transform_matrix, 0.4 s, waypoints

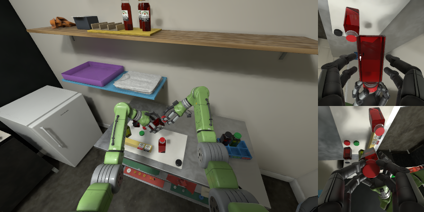R 627 -58 293, -2 71 -71, -99 10 13, 22, tips 19 -19 145, 18 19 146, -18 19 146, -18 -18 146. L 625 -8 245, 17 -72 -67, 99 12 12, 67, tips 18 41 146, 18 -42 146, -18 -42 146, -18 41 146. Base. Camera 121 -3 826, 76 -2 -65, -3 -100 0
right matrix: -0.163 -0.986 -0.023 0.627 -0.699 0.099 0.708 -0.058 -0.696 0.132 -0.705 0.293; gripper: 0.022; thumb: 0.019 -0.019 0.145; index: 0.018 0.019 0.146; middle: -0.018 0.019 0.146; ring: -0.018 -0.018 0.146
left matrix: 0.001 0.986 0.168 0.625 0.681 0.123 -0.722 -0.008 -0.732 0.115 -0.672 0.245; gripper: 0.067; thumb: 0.018 0.041 0.146; index: 0.018 -0.042 0.146; middle: -0.018 -0.042 0.146; ring: -0.018 0.041 0.146
base: 0.000 0.000 0.000

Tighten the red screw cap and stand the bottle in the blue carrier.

right matrix: -0.163 -0.986 -0.023 0.627 -0.696 0.098 0.711 -0.059 -0.699 0.132 -0.702 0.293; gripper: 0.007; thumb: 0.017 0.000 0.137; index: 0.022 -0.011 0.131; middle: -0.014 -0.009 0.132; ring: -0.014 0.011 0.132
left matrix: 0.000 0.986 0.168 0.624 0.681 0.123 -0.722 -0.009 -0.732 0.115 -0.672 0.245; gripper: 0.052; thumb: 0.018 0.033 0.146; index: 0.018 -0.034 0.146; middle: -0.018 -0.034 0.146; ring: -0.018 0.033 0.146
